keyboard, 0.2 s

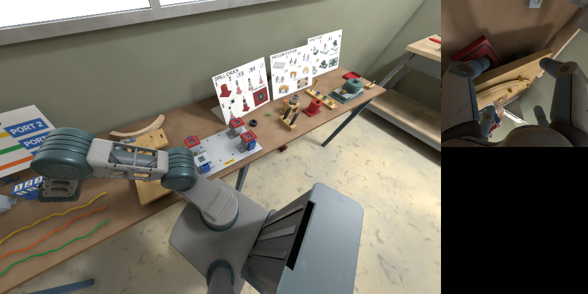R -456 646 402, 24 64 73, 20 -77 61, 134, tips 0 -76 158, 76 0 157, 0 77 158, -76 0 157. Base. Head -55 55. Camera 1546, 0 82 57, 100 0 0

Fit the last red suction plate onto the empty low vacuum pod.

> a1 f3 s5
